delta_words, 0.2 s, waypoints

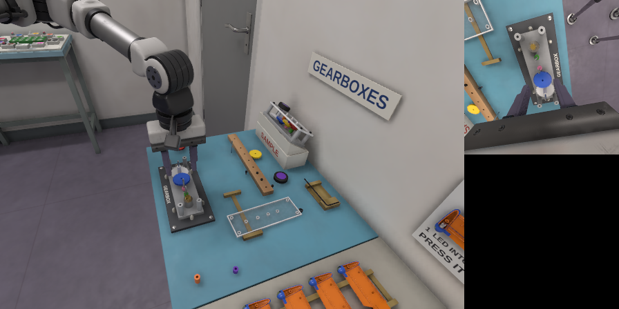R -100 377 411, 0 100 0, -94 0 -35, 47. Base. Camera 444, 3 63 78, 100 -5 0

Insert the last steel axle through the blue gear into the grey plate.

R right 18 up 21 away 22 tipaway 0 close 31
